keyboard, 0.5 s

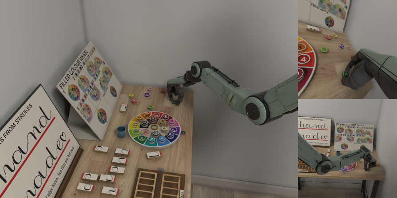R 146 793 1084, 0 100 0, -58 0 81, 13, tips 19 34 149, 20 79 150, 8 53 90, -13 49 80. Base. Camera 815, 1 59 81, 100 -2 0

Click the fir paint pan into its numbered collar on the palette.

> a5 r34 s8 x13 thumb 1 9 -3 index 1 -10 -3 middle 0 0 -4 ring 0 0 -4
